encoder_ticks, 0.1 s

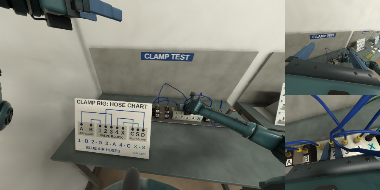R joints 46 54 -61 96 26 -58 61, 591 -339 99, 69 -15 -71, -20 -98 1, 13. L joints 83 32 -26 120 -111 78 28, 439 67 602, 67 -72 -18, -74 -68 -3, 110. Torso joints 454. Base. Camera 115 -7 578, 81 -7 -58, -9 -100 0
2577,2665,1352,3140,2347,1387,2747,13,2987,2414,1750,3408,790,2938,2364,110,454,0,0,2048

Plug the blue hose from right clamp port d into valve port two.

2568,2654,1346,3114,2347,1406,2743,0,2988,2411,1746,3403,788,2936,2361,110,454,0,0,2048
